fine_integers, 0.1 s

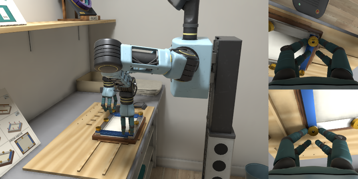R 469 -123 891, 0 0 -100, 14 99 0, 26, tips 18 -21 131, 19 21 131, -19 13 129, -19 -13 130. L 309 116 891, -1 0 -100, -31 95 0, 25, tips 19 21 131, 19 -21 132, -19 -14 129, -19 14 129. Base. Camera 56 1143 1403, 20 -94 -29, -98 -21 0
46883,-12318,89139,2183,31332,73,2623,1825,-2115,13119,1857,2128,13149,-1857,1289,12915,-1857,-1342,12957,30891,11596,89131,4863,-30982,-43,2546,1864,2068,13150,1857,-2097,13152,-1857,-1361,12930,-1857,1429,12929,0,0,0

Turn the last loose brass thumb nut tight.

46844,-11691,89131,-2855,31256,100,3299,1824,-2456,13120,1857,2501,13156,-1857,1854,12965,-1857,-1908,13008,30627,12056,89195,9850,-29814,-47,3339,1865,2461,13105,1857,-2500,13109,-1857,-2170,13080,-1857,2178,13027,-1,-7,3
